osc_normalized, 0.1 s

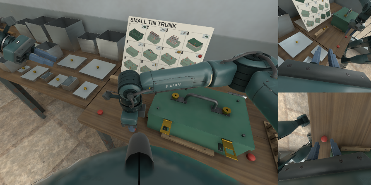R 341 24 846, -1 0 -100, 99 -13 -1, 36. L 538 352 998, 8 -82 -57, -100 -9 0, 24. Base. Head 0 48. Camera 108 0 1285, 67 0 -74, 0 -100 0

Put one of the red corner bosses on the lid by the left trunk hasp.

[-0.003, 0.000, -0.047, 0.000, 0.000, 0.000, 0.35, 0.000, 0.000, 0.000, 0.000, 0.000, 0.000, 0.57, 0.000, 0.000, 0.000, 0.000, 0.000]
